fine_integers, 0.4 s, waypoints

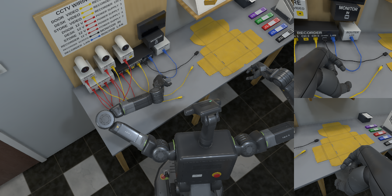R 462 -296 1056, 12 46 -88, 97 -25 0, 14, tips 15 26 125, 15 67 125, 6 43 74, -10 40 66, -21 39 60. L 534 136 926, 33 -65 -69, -87 -49 4, 15, tips 15 -25 124, 16 -68 125, 7 -43 74, -10 -41 66, -22 -39 59. Base. Camera -243 272 2246, 45 0 -89, -6 -100 -3
46186,-29579,105619,-22011,-17111,-5512,1372,1451,2643,12452,1525,6730,12516,611,4302,7366,-1000,4024,6620,-2121,3882,5955,53356,13638,92564,22104,-12631,9187,1537,1487,-2545,12436,1551,-6819,12536,661,-4344,7426,-955,-4069,6564,-2151,-3899,5909,0,0,0

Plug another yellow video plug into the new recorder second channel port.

46199,-29561,105630,-22022,-17120,-5499,1369,1449,2575,12406,1511,6679,12510,574,4347,7373,-1005,4027,6579,-2093,3884,5963,50981,11229,93693,19384,-15640,7995,1531,1501,-2542,12434,1544,-6825,12534,654,-4363,7392,-957,-4073,6522,-2081,-3897,5832,4,-10,0
